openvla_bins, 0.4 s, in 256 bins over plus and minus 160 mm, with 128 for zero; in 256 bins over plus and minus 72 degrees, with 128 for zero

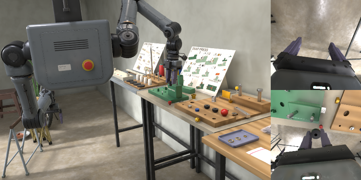R 202 -50 1408, -5 97 24, 68 21 -70, 32. L -538 214 1627, 7 96 26, -98 12 -16, 94. Base. Camera 1268, -7 -96 -26

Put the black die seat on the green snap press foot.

103 117 208 128 102 115 1 128 128 128 128 128 128 255 128 128 128
